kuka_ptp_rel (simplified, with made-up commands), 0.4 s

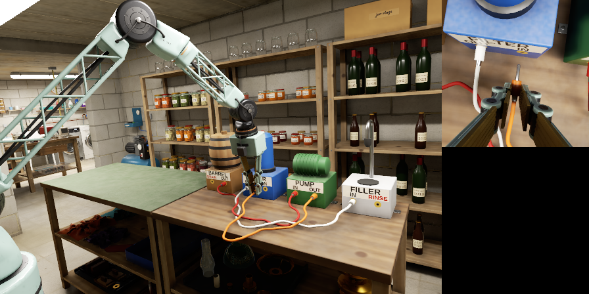R joints 23 42 91 7 39 -28, 869 -320 877, 17 1 -98, 1 -100 -1, 16. Torso joints 16. Base. Camera -120 -923 1263, 78 60 -17, 60 -80 -8

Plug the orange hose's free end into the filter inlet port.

PTP_REL {A1 -0.12, A2 0.91, A3 -1.11, A4 -0.44, A5 0.26, A6 0.79}
GRIP(0.4)
